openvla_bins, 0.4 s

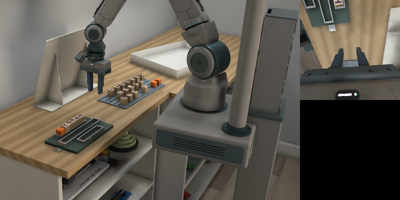R -208 -41 1573, -6 92 40, -88 -24 42, 34. Base. Camera 1505, 5 -91 -40

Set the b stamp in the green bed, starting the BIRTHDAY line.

161 97 202 128 130 128 78 128 128 128
